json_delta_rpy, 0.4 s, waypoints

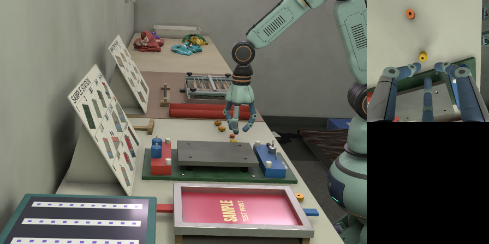R 368 -46 77, -1 1 -100, -64 77 1, 33, tips 0 -25 146, 21 12 146, -21 12 147. Base. Camera 628 1444 561, -5 -95 -30, -100 4 5

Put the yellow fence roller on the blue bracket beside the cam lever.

{"arm": {"position": {"x": 10.2, "y": -15.1, "z": -25.0}, "rotation": {"roll": -0.6, "pitch": -0.4, "yaw": -1.9}, "thumb": {"thumb_x": 0.0, "thumb_y": 0.1, "thumb_z": 0.0}, "index": {"index_x": -0.2, "index_y": 0.0, "index_z": 0.0}, "middle": {"middle_x": 0.3, "middle_y": -0.1, "middle_z": -0.1}}, "base": {"forward": 0.0, "left": 0.1, "turn_left": 0.0}}
